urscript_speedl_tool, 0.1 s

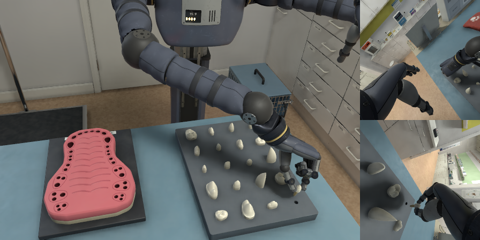R 290 600 505, 10 86 -49, 98 0 20, 2, tips 15 35 124, 16 59 126, 6 44 68, -9 41 61, -21 40 55. L 383 358 621, 0 100 0, -8 0 100, 96, tips 15 12 123, 21 -106 124, 4 -106 125, -13 -107 122, -28 -104 102. Base. Camera 682, 1 63 78, 100 -2 0

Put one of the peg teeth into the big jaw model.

speedl(in_tool([0.032, -0.184, -0.121, 0.31, 0.04, 0.53]), a=5) # right
rq_move(255) # right
set_thumb([0.000, 0.000, 0.000]) # right
set_index([0.000, 0.000, 0.000]) # right
set_middle([0.000, 0.000, 0.000]) # right
set_ring([0.000, 0.000, 0.000]) # right
set_little([0.000, 0.000, 0.000]) # right
speedl(in_tool([0.000, 0.000, 0.000, 0.00, 0.00, 0.00]), a=5) # left
rq_move(0) # left
set_thumb([0.000, 0.000, 0.000]) # left
set_index([0.000, 0.000, 0.000]) # left
set_middle([0.000, 0.000, 0.000]) # left
set_ring([0.000, 0.000, 0.000]) # left
set_little([0.000, 0.000, 0.000]) # left
set_base([0.000, 0.000, 0.00])
